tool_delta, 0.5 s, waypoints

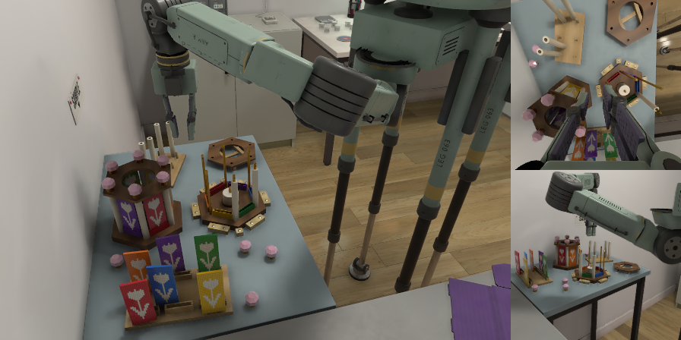R -163 417 734, 0 100 0, 100 0 6, 24. Base. Camera 617, 0 59 81, 100 1 0

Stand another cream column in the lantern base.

R590404527501500509500 B500500500
